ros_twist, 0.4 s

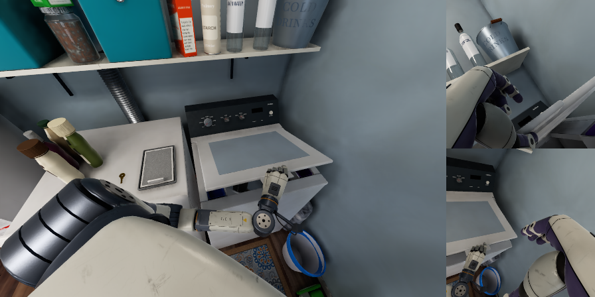R 309 51 1661, 0 0 -100, 100 0 0, 96, tips 15 -12 123, 21 106 124, 4 106 125, -13 107 122, -28 104 102. L 532 27 1125, 86 10 -50, -50 -6 -86, 30, tips 14 -15 124, 15 -77 125, 6 -43 74, -10 -40 66, -21 -39 60. Base. Head 33 47. Camera 118 43 1647, 57 37 -73, 54 -84 0

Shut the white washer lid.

right_twist: {linear: {x: 0.000, y: 0.000, z: 0.000}, angular: {x: 0.00, y: 0.00, z: 0.00}}
right_gripper: {position: 0.096}
right_thumb: {thumb_x: 0.000, thumb_y: 0.000, thumb_z: 0.000}
right_index: {index_x: 0.000, index_y: 0.000, index_z: 0.000}
right_middle: {middle_x: 0.000, middle_y: 0.000, middle_z: 0.000}
right_ring: {ring_x: 0.000, ring_y: 0.000, ring_z: 0.000}
right_little: {little_x: 0.000, little_y: 0.000, little_z: 0.000}
left_twist: {linear: {x: -0.038, y: -0.031, z: -0.183}, angular: {x: 0.02, y: -0.08, z: -0.10}}
left_gripper: {position: 0.015}
left_thumb: {thumb_x: 0.000, thumb_y: 0.000, thumb_z: 0.000}
left_index: {index_x: 0.000, index_y: 0.000, index_z: 0.000}
left_middle: {middle_x: 0.000, middle_y: 0.000, middle_z: 0.000}
left_ring: {ring_x: 0.000, ring_y: 0.000, ring_z: 0.000}
left_little: {little_x: 0.000, little_y: 0.000, little_z: 0.000}
cmd_vel: {linear: {x: 0.000, y: 0.000}, angular: {z: 0.000}}
head: {pan: 0.00, tilt: 0.00}
